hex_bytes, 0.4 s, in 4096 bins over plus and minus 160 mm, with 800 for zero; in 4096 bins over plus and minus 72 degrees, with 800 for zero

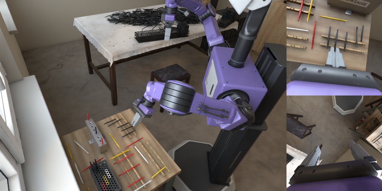R 161 454 1065, 0 100 0, -16 0 -99, 94. L -8 754 652, -43 86 -27, -55 -2 83, 4. Camera 789, 3 65 76, 100 -4 0

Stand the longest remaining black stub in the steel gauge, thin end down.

800800800800800800000A1A88273179A8754A3FFC
